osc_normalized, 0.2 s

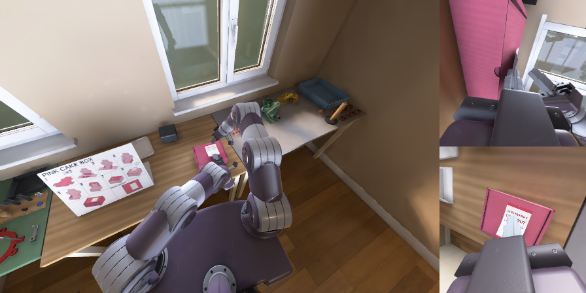R 580 -180 926, 22 46 -86, 47 -83 -32, 0. L 498 -164 878, 96 0 -26, 26 0 96, 0. Base. Camera 12 -27 1678, 55 -19 -81, -33 -94 0

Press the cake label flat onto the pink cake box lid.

[0.010, 0.076, -0.139, 0.095, -0.074, 0.094, 0.99, 0.000, 0.000, 0.000, 0.000, 0.000, 0.000, 0.99, 0.000, 0.000, 0.000]
